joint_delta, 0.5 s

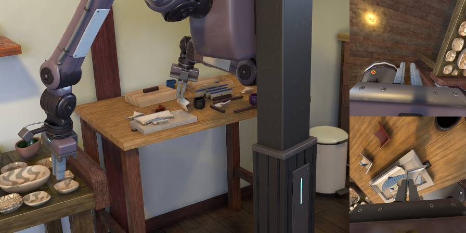R joints 10 -10 2 93 24 -92 18, 530 -181 102, 18 18 -97, -66 -71 -25, 5. L joints 50 124 -105 113 -22 6 162, 187 562 132, 26 0 -97, 96 -11 26, 11. Torso joints 842. Base. Camera -893 1094 653, 71 -62 -32, -67 -74 -6

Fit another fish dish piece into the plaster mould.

R484502477513469513456495 L500500500500500501500500 B500500500
